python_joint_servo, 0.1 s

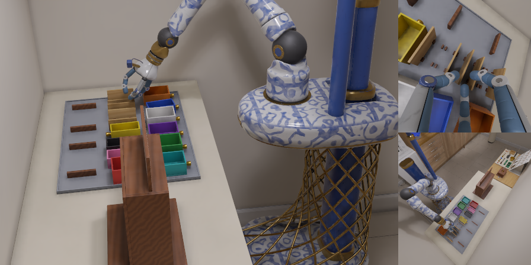R joints 56 45 33 110 -48 1 99, 584 -218 891, 58 1 -81, 2 -100 0, 24, tips 0 -20 147, 17 10 146, -17 10 147. Torso joints 559. Base. Camera 543 1784 1871, -9 -86 -50, -99 12 -3
arm.servo_j([0.980, 0.779, 0.571, 1.922, -0.834, 0.022, 1.725])
arm.gripper.move(0.024)
arm.move_thumb(0.000, -0.020, 0.147)
arm.move_index(0.017, 0.010, 0.146)
arm.move_middle(-0.017, 0.010, 0.147)
torso.move(0.559)
base.move(0.000, 0.000, 0.000)

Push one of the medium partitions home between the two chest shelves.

arm.servo_j([0.992, 0.801, 0.576, 1.906, -0.840, 0.026, 1.712])
arm.move_middle(-0.017, 0.010, 0.146)
